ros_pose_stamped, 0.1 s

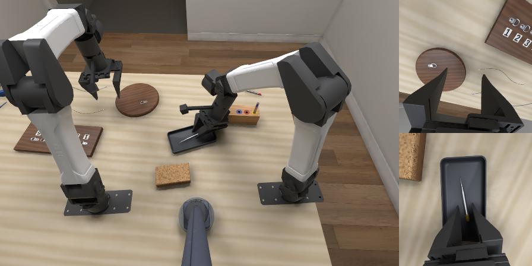R 283 -11 21, -18 38 -91, 90 43 0, 28. L 399 297 111, -5 0 -100, -5 100 0, 75. Camera -92 -4 631, 52 -3 -85, -5 -100 0
right_pose: {position: {x: 0.2835, y: -0.0106, z: 0.0207}, orientation: {x: -0.522, y: -0.826, z: -0.116, w: 0.179}}
right_gripper: {position: 0.0279}
left_pose: {position: {x: 0.3991, y: 0.2969, z: 0.1110}, orientation: {x: 0.026, y: -0.999, z: -0.001, w: 0.024}}
left_gripper: {position: 0.0750}

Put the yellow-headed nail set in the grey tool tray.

right_pose: {position: {x: 0.2832, y: -0.0115, z: 0.0343}, orientation: {x: -0.510, y: -0.833, z: -0.133, w: 0.166}}
left_pose: {position: {x: 0.3991, y: 0.2968, z: 0.1110}, orientation: {x: 0.026, y: -0.999, z: -0.001, w: 0.024}}
